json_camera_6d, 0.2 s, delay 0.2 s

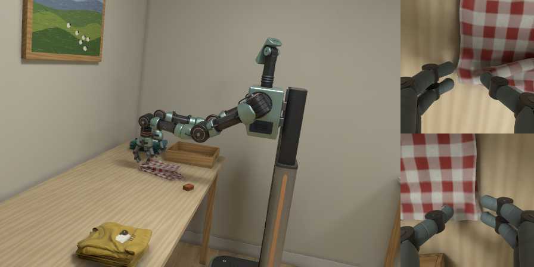R -285 122 2236, -19 98 5, -97 -20 16, 33, tips 0 -26 145, 12 24 146, -12 24 147. L -317 148 2083, -14 93 35, 97 20 -16, 32, tips 0 25 146, 12 -24 147, -12 -24 147. Base. Camera 646, 12 -97 -19
{"right": {"position": [-0.285, 0.122, 2.236], "rotation": [-0.163, 0.021, -0.986, -0.967, -0.201, 0.156], "gripper": 0.033, "thumb": [0.000, -0.026, 0.145], "index": [0.012, 0.024, 0.146], "middle": [-0.012, 0.024, 0.147]}, "left": {"position": [-0.317, 0.148, 2.083], "rotation": [0.219, -0.314, 0.924, 0.966, 0.204, -0.159], "gripper": 0.032, "thumb": [0.000, 0.025, 0.146], "index": [0.012, -0.024, 0.147], "middle": [-0.012, -0.024, 0.147]}, "base": [0.000, 0.000, 0.000]}

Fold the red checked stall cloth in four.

{"right": {"position": [-0.278, 0.103, 2.243], "rotation": [-0.288, 0.067, -0.955, -0.943, -0.194, 0.271], "gripper": 0.039, "thumb": [0.000, -0.029, 0.145], "index": [0.012, 0.027, 0.146], "middle": [-0.012, 0.027, 0.147]}, "left": {"position": [-0.313, 0.132, 2.070], "rotation": [0.099, -0.269, 0.958, 0.985, 0.161, -0.056], "gripper": 0.039, "thumb": [0.000, 0.029, 0.146], "index": [0.012, -0.028, 0.147], "middle": [-0.012, -0.028, 0.147]}, "base": [0.000, 0.000, 0.000]}
